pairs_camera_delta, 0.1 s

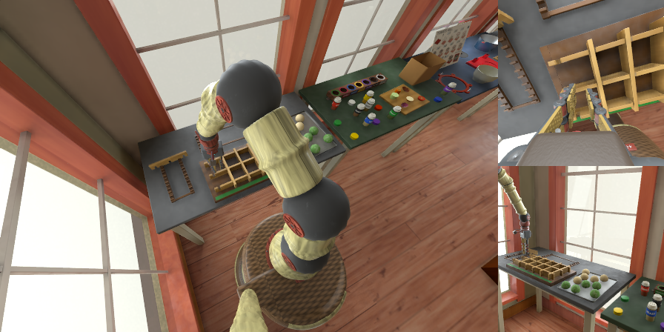R -159 3 936, 0 50 87, 98 -18 10, 23. Base. Camera 1726, 0 -50 -87

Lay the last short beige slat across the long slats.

position x=-45 y=-9 z=+6 rotation rx=-0.1 ry=+4.7 rz=+8.8
